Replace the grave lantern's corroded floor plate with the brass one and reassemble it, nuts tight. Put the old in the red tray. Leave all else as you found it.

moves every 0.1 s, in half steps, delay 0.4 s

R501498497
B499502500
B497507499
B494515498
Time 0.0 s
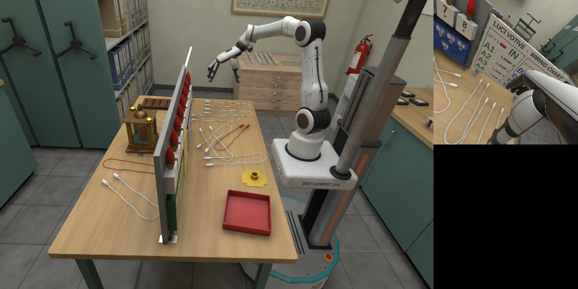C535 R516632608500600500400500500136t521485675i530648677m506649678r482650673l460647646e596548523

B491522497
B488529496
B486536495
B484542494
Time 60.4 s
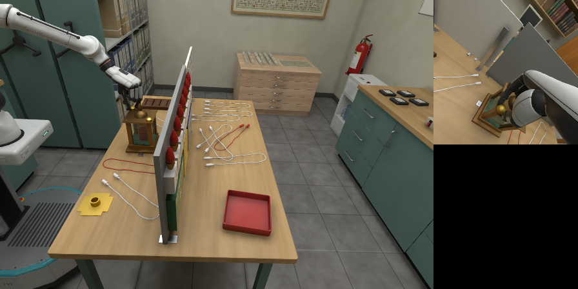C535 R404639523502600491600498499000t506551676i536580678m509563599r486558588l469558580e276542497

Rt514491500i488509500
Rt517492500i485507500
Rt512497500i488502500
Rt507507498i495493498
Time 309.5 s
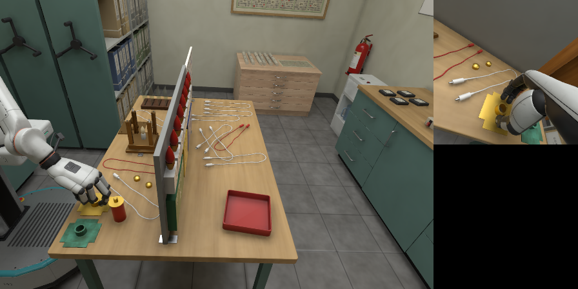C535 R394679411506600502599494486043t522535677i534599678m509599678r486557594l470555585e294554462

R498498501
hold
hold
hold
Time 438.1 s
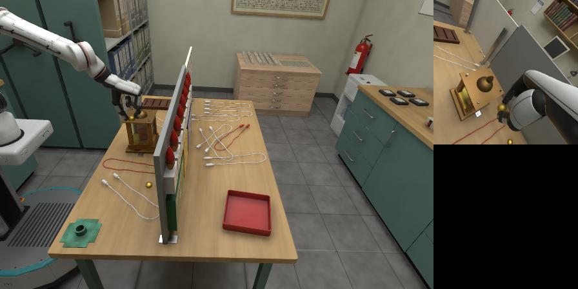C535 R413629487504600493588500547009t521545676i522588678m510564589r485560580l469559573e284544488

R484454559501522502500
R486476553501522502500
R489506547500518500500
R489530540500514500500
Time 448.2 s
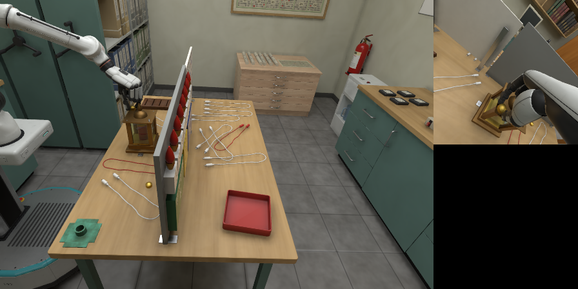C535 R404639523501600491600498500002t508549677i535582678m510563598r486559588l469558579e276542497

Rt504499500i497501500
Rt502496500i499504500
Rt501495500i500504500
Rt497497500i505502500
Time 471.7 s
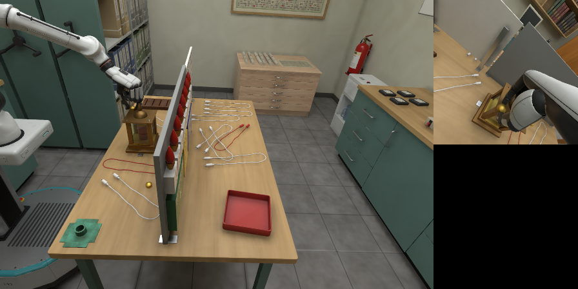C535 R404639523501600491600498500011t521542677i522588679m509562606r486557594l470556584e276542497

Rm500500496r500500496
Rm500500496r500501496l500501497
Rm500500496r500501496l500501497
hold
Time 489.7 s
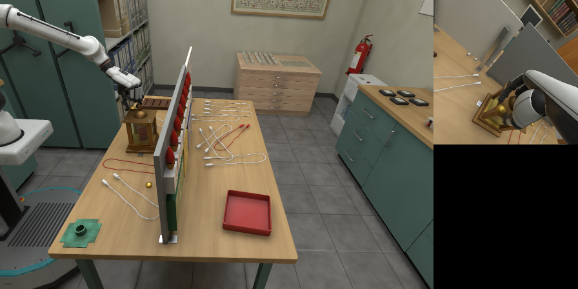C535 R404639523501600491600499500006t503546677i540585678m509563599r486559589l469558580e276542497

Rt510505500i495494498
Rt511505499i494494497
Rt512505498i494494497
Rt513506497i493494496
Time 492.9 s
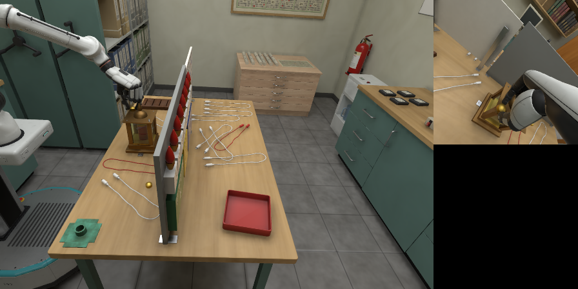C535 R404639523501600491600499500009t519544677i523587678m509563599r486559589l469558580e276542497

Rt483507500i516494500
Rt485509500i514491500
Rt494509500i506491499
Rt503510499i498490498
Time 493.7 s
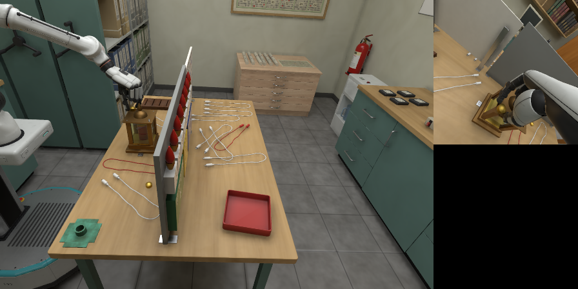C535 R404639523501600491600499500001t503549677i541581678m509563599r486559589l469558580e276542497

Rt511505498i494494497
Rt512506498i493494497
Rt513506498i493494497
Rt513508497i493493496
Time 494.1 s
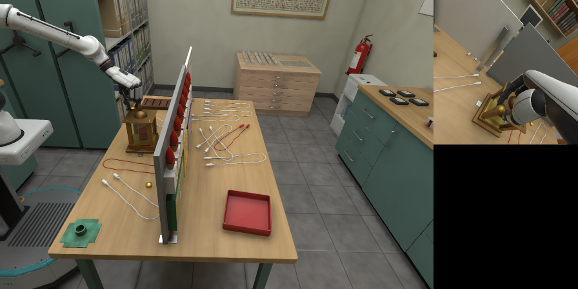C535 R404639523501600491600498500000t506551677i537580678m509563599r486559589l469558580e276542497

Rt513509497i493491496
Rt512510497
Rt507498500i496501500
Rt506496500i498504500
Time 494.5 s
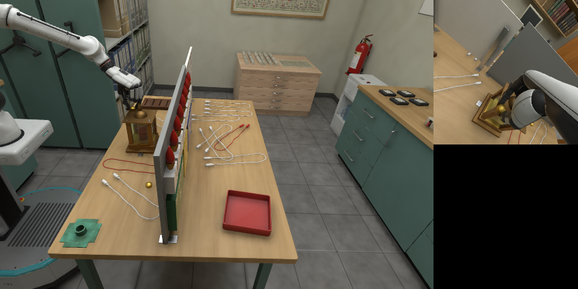C535 R404639523501600491600499500006t512547677i530584678m509563599r486559589l469558580e276542497

Rt505495500i499505500
Rt499497500i502504500
Rt491500500i509501500
Rt485505500i515496500
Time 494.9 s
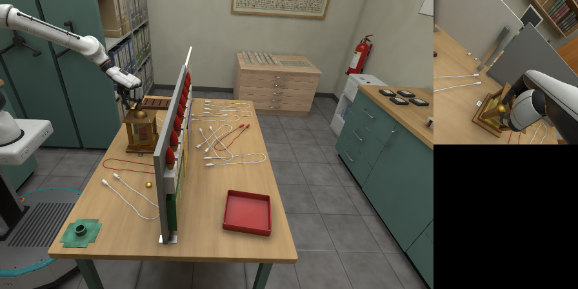C535 R404639523501600491600499500010t518543676i523587678m509563599r486559589l469558580e276542497

Rt484509500i516492500
Rt490509500i509491500
Rt499510500i501490499
Rt507511499i495489497
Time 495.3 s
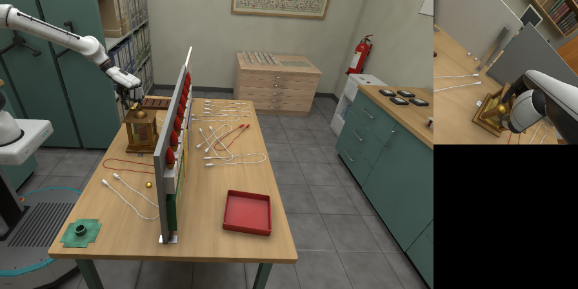C535 R404639523501600491600499500015t515540677i529591678m509563599r486559589l469558580e276542497

Rt509511499i493489497
Rt510506500i495493498
Ri495494498
Rt511505499i495494497
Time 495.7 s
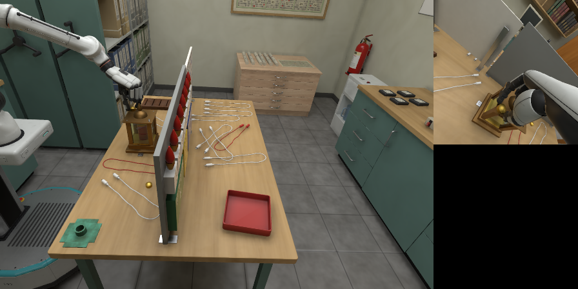C535 R404639523501600491600499500000t504551677i540580677m509563599r486559589l469558580e276542497

Rt513505498i494494496
Rt515504498i493494497
Rt516505498i493494497
Rt516506498i493493497
Rt516507498i494492497
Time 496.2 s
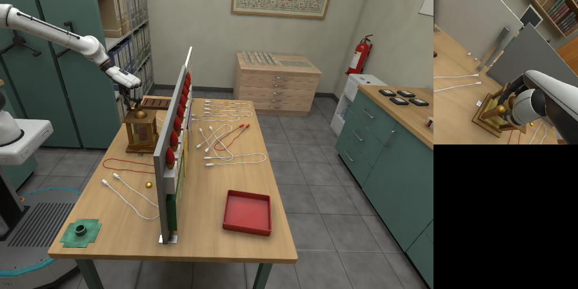C535 R404639523501600491600499500000t505552677i536581678m509563599r486559589l469558580e276542497

Rt513508498i496491497
Rt508505499i498494498
Rt506497501i499502500
Rt505491501i499508500
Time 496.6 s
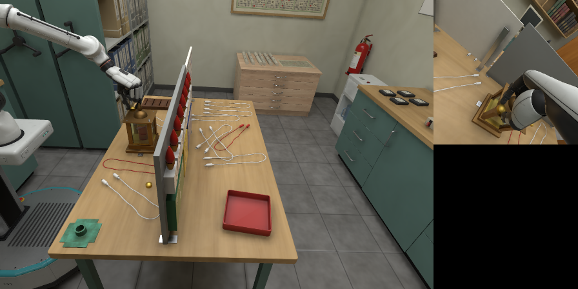C535 R404639523502600491600498500005t512548676i528585678m509563599r486559589l469558580e276542497

hold
hold
hold
hold
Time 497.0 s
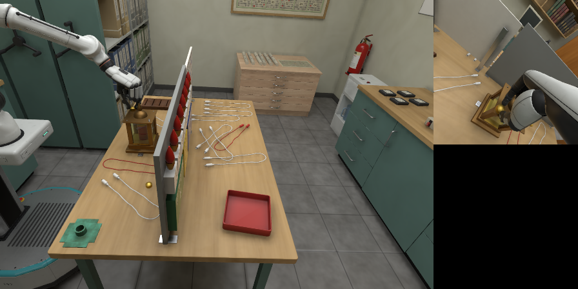C535 R404638523502600491600498500004t516548675i523584677m509563599r486559589l469558580e276542497

hold
Rm500500503r500499501l500500501
Rt500501500i499502501r500498505l501498504
Rm499500503
Rt500504501i499499501m499499505l501498504
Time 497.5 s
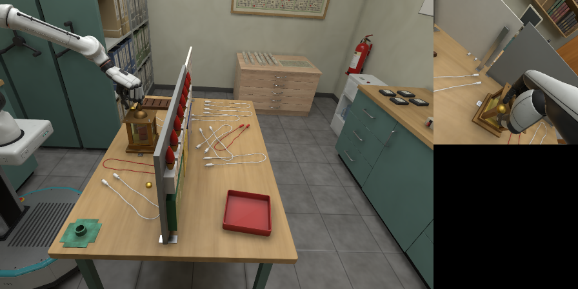C535 R404639523501600491600499500016t521539676i522591677m509563599r486559589l469558580e276542497

Rt500504500i500496500
Rt500505500i500494500
Rt500501500i500494500
Ri500495500
Rt500502499i500498499
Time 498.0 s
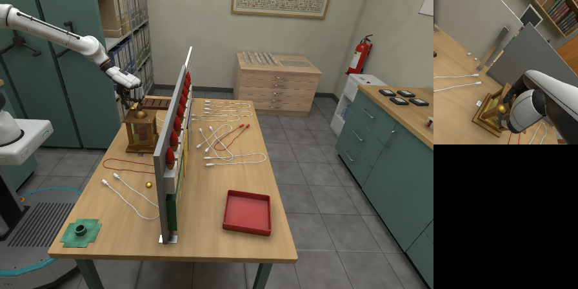C535 R404639523501600491600499500016t521541676i522593678m509562603r486557593l470556584e276542497

Rt501507498i501494498m500500498r500500499l500500499
Rt501512497i502490497m500499495r500500496l500500496
Rt501514497i502488497m500499495l501500496
Rm500500495r500500496l501501496
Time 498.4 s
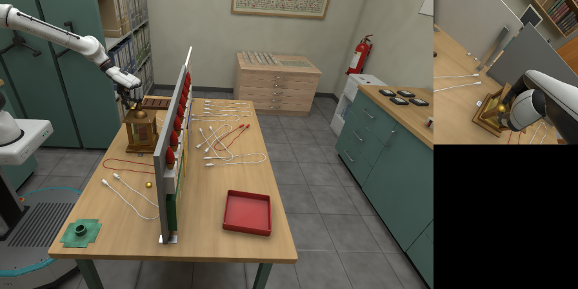C535 R404639523501600491600498500011t521542677i522587679m509562606r486557594l470556585e276542497

Rm500500495r500500496l501501496
Rr500500496
Rm500500496r500501496l500501497
Rm500500496r500501496l500501497
hold
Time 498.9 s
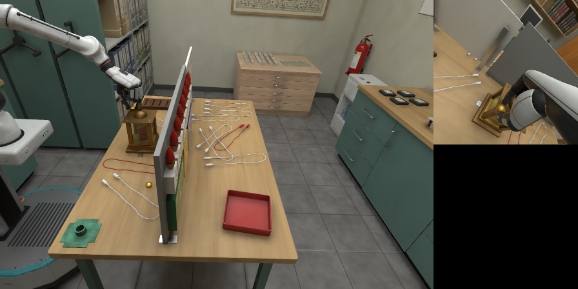C535 R404639523501600491600499500008t521544677i523586678m509561601r486557590l470556581e276542497

Rm500500496r500501496l500501497
hold
Rm500501497r499501497l500501498
Rm500502498r499502498l500501498
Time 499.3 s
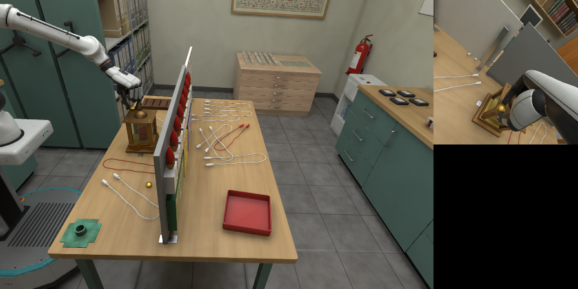C535 R404639523501600491600499500009t521544677i523587678m509562595r486558585l470558576e276542497

hold
hold
hold
hold
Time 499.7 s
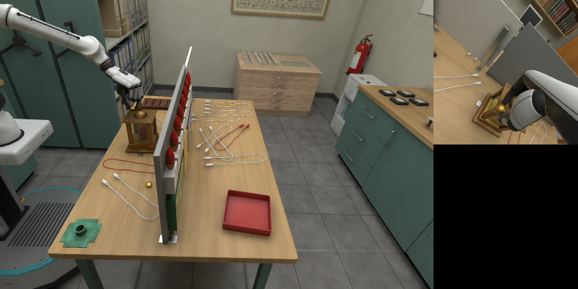C535 R404639523501600491600499500009t521544677i522587678m509563590r486559580l469559573e276542497

Rt501509498i501491498m500500501r500500501l500500501
Rt500497500i500503500m500500503r500499503l500499502
Rt499495500i501505500m500499504r500499504l501499503
Rt493497500i506503500m500500504l501499503
Rt487502500i513498500m500500503r500500503
Rt483507500i516493500m500500503l501500502
Rt487510500i512491500r500499502
Rt496510500i504491499m500500502r500499502l500500502
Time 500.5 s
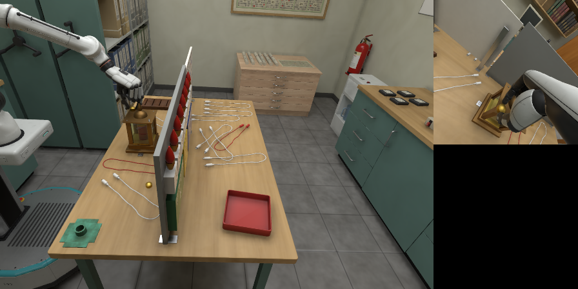C535 R404639523501600491600499500014t521541677i523590678m509563593r486559583l469558575e276542497

Rt506512499i496489497m500500502
Rt511513498i493487496
Rt512508499i494491497r500500501
Rt512507499m500500501
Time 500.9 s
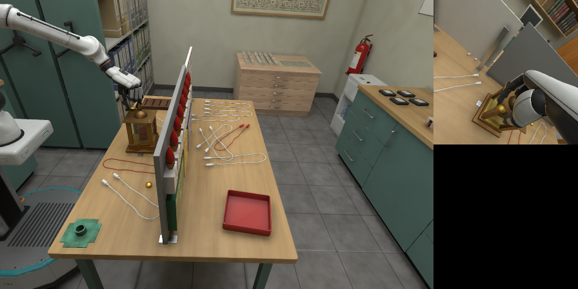C535 R404639523501600491600499500004t502548677i541583679m509563597r486558585l469558577e276542497

Rt512506499i494492497
Rt513507498i493492496r500500501l501499501
Rt515507498i492492496
Rt517508498i493491496
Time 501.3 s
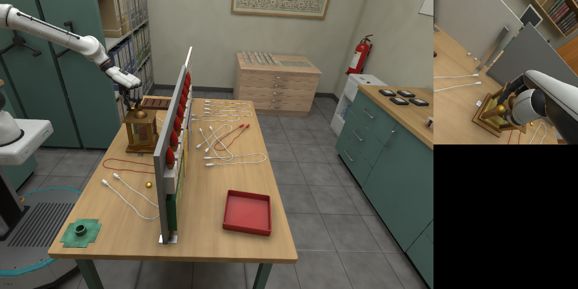C535 R404639523501600491600499500000t506552677i537579678m509563598r486558587l469558578e276542497

Rt518508498i493490496
Rt518509497i494489496
Rt517510497m500500501
Rt511495501i497503500
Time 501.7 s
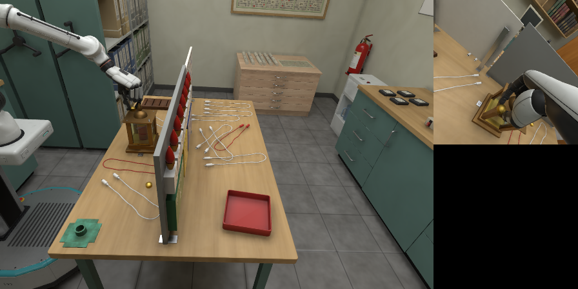C535 R404639523502600491600498500001t507550676i531583678m509563599r486558588l469557579e276542497

Rt508491502i498507501
Rt507490502i498508501
Rt500494501i502506501
Rt489500500i510501500
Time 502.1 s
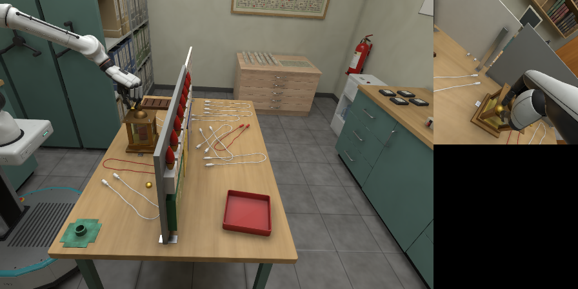C535 R404638522502600491600498500002t516550675i523583678m509563600r486558588l469557579e276542497

Rt482505500i516495500
Rt483509500i516491500
Rt492510499i509491499
Rt502511499i499490498
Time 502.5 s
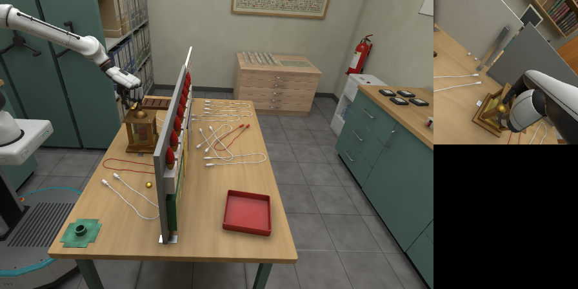C535 R404639523501600491600499500015t521540677i523590679m509563600r486558588l469557579e276542497

Rt510513499i494487497
Rt510512499i493488497
Rt512507500i495491497
Rt512507499i494492496
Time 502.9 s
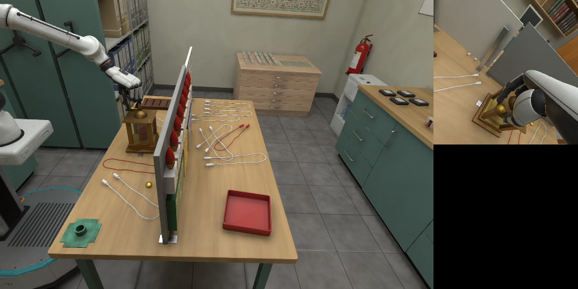C535 R404639523501600491600499500001t503550677i541581678m509563600r486558588l469557579e276542497

Rt513507498i494492496
Rt514507498i493492496
Rt516507498i492491496
Rt518508498i492491496
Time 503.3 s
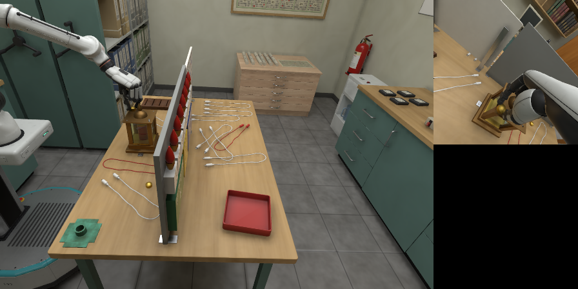C535 R404639523502600491600498500000t506552677i537579679m509563600r486558588l469557579e276542497

Rt518509497i493489495
Rt518510497i496489496
hold
Rt511504499i500494498
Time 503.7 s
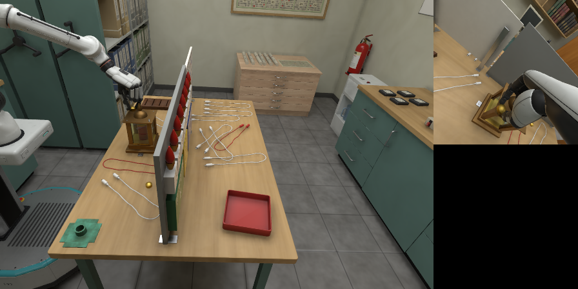C535 R404639523502600491600498500002t508550676i530583679m509563600r486558588l469557579e276542497

Rt509495501i499502500
Rt508490502i498508501
hold
Ri499505500
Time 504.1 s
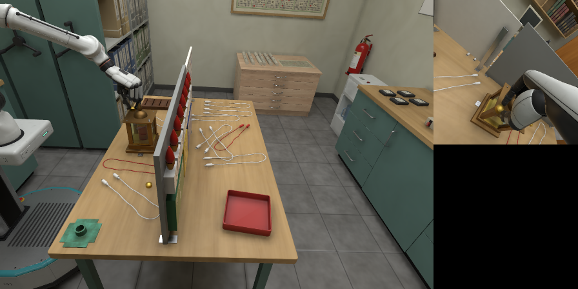C535 R404638522502600491600498500002t515550675i523584678m509563600r486558588l469557579e276542497

Rt500498500
Rt499499500i501501500
Rt500501500i500500501
Rt499501500i499501500m500500502r500500502l500499501
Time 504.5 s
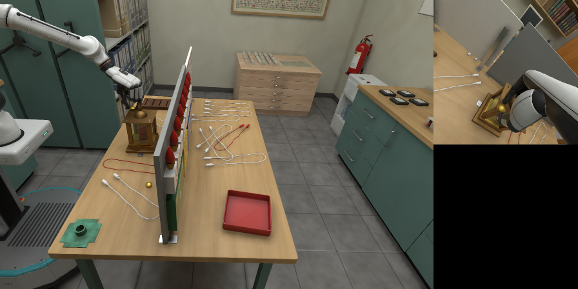C535 R404639523501600491600499500015t523541677i522590679m509563600r486558588l469557579e276542497

Rm500500503r500500503l500500502
Rl500500502
R499488498t500497500i500503500m499500503r500500503l500500502
R499472498t500497500r500500503l500500502
R498446497m500499502l501500502
R500422496
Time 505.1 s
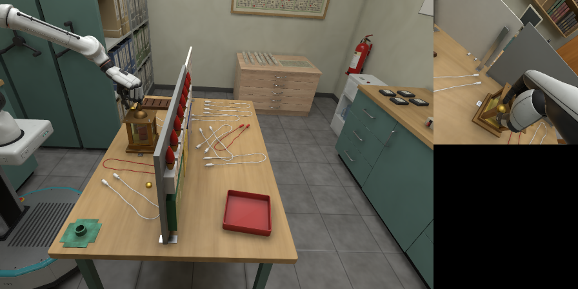C535 R404639523501600491600499500015t522541677i521592678m509563602r486558590l469557580e276542497

R505414485t500498500i500503500l501499501
R511430465500496500500
R520456441500494500500l500499501
R529482417501494502500
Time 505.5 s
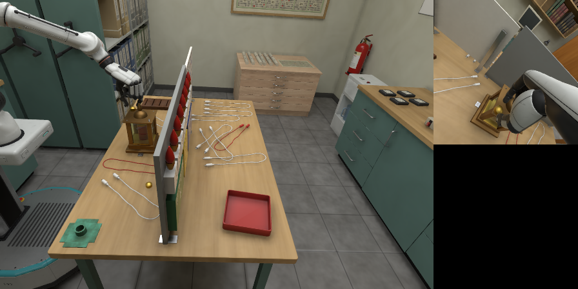C535 R404634523502600491600498500019t521538677i522594678m509563605r486558593l469557583e274542496

R535496404501492502500
R536498401500492500500
R534498399499492498500
R533498400500492500500
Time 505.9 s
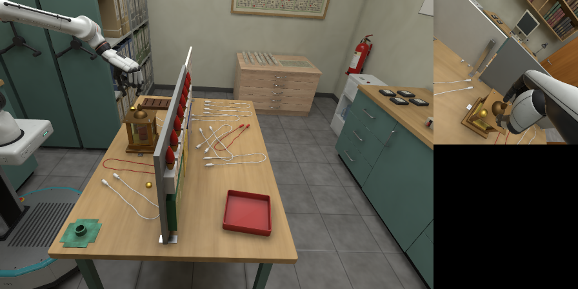C535 R407619516502600491600498502022t521536677i522597678m509562605r486558594l470556584e272542495

R534498399500492500500
R534498399499490498500
R534500402499490498500
R536500401497492499500
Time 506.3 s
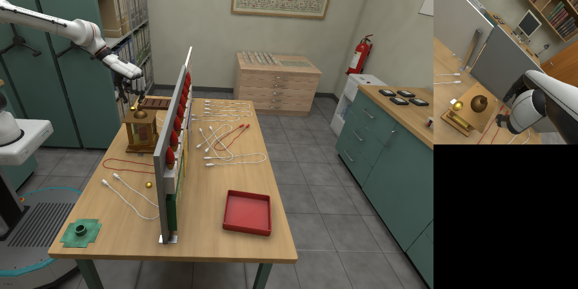C535 R415618495502600492600499509022t521536677i522597678m509562605r486558594l469556584e278543492

R534500402500492500500
R532500403500492500500
R531508408499494498500
R527518422499494498500
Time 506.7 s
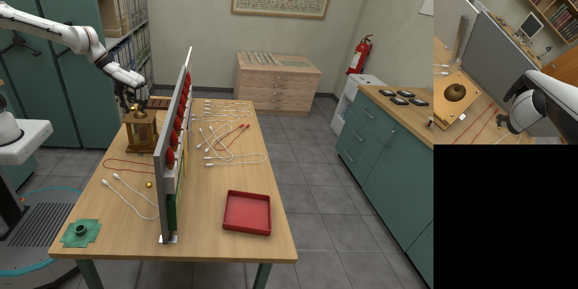C535 R423618473502600492599499516022t521536677i522597678m509562605r486558594l469556584e288546486

R522532433499494498500
R518544445499496498500
R513558459499498498500
R508572471499498498500
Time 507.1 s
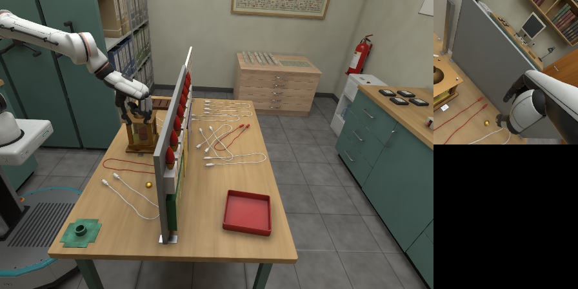C535 R430619452502600492597500523022t521536677i522597678m509562605r486558594l469556584e300552478

R504584484
R500594493
R499600498
R497604502
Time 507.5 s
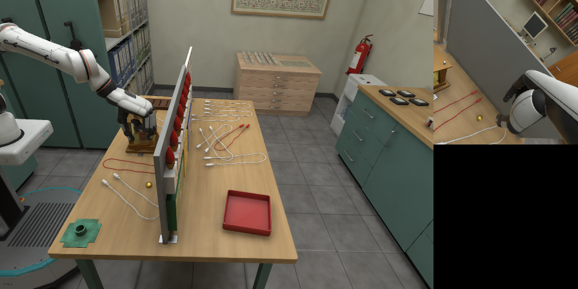C535 R435629439502600492597500526022t521536677i522597678m509562605r486558594l469556584e308559471

R497602502
R497602502
R497588502
R497560502
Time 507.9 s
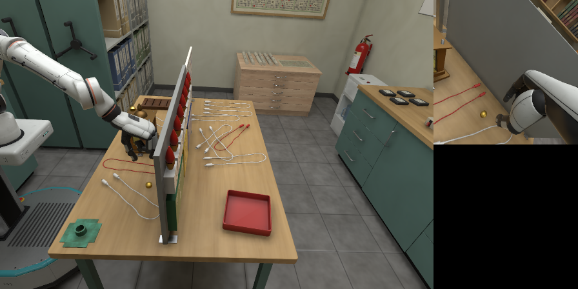C535 R436649437502600492596500527022t521536677i522597678m509562605r486558594l469556584e312563468

R497532502
hold
R498502501
R498498501
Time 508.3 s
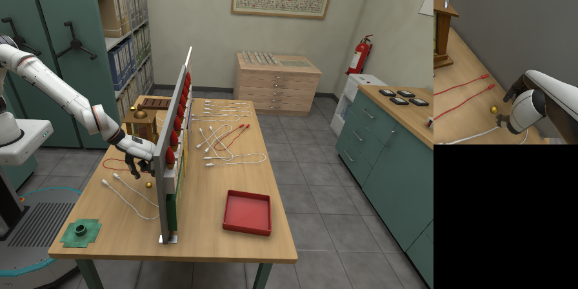C535 R436671437502600492596500527022t521536677i522597678m509562605r486558594l469556584e316567466

hold
hold
hold
R498498504
